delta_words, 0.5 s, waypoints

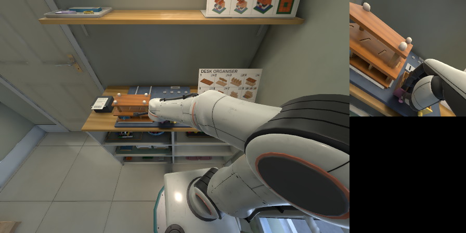R -82 588 484, 0 99 10, 0 -10 99, 1, tips 21 53 176, 34 75 177, 9 76 177, -14 57 86, -30 57 77. Base. Camera 655, 0 77 64, 100 0 0

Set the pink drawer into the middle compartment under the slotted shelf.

R left 2 up 26 near 32 cw 2 close 1t501511497i499495498m499494497r499501495l500502496 B500500500
